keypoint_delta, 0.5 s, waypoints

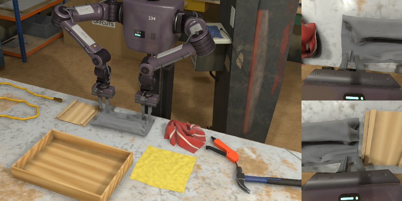R -208 1061 1643, 0 100 0, -96 0 27, 23. L 14 1062 1580, -1 100 0, -94 -1 33, 22. Base. Camera 1114, 2 53 85, 100 -3 0

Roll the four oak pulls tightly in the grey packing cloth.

R501536495500501502499501498 L502536500500499500500499500
